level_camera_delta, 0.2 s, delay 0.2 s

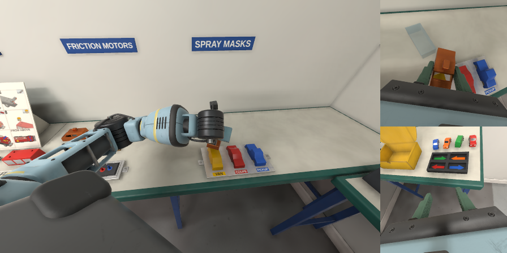R 560 368 -380, 67 67 33, 43 1 -90, 58. L 110 369 382, 27 75 60, 92 -3 -38, 47. Base. Head 30 40. Camera 474, 0 64 76, 100 0 0

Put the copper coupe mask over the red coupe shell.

R500500500500500500500 L570512462499451501494 B500500500 E499500
